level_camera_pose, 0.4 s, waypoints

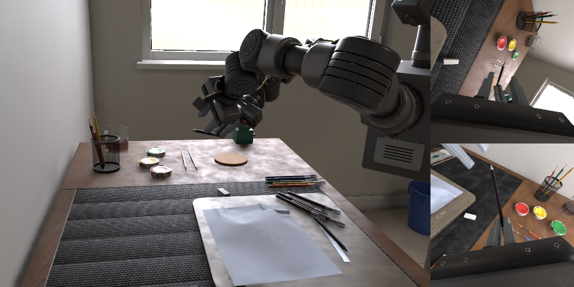R 29 333 1146, -67 58 -46, -72 -33 61, 7. L -14 269 1023, -36 69 63, -40 -72 56, 35. Camera 469, 1 31 95, 100 -4 0
R507583537433558454428467561007 L497567506464569563460428556035

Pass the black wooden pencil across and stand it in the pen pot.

R507583537433558454428467561000 L491577515465569563460428556035
